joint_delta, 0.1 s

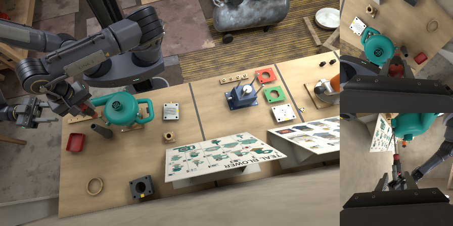R joints 52 22 27 106 54 83 -129, 405 -196 336, 18 98 -7, -98 18 -1, 45. L joints -19 50 51 65 -46 99 -87, 426 -70 342, 1 0 -100, 48 -88 0, 31. Torso joints 526. Base. Camera 714 242 888, -36 -3 -93, 19 98 -10

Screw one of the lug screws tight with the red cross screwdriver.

R500500500500500500501500 L520521551498463518229469 B500500500
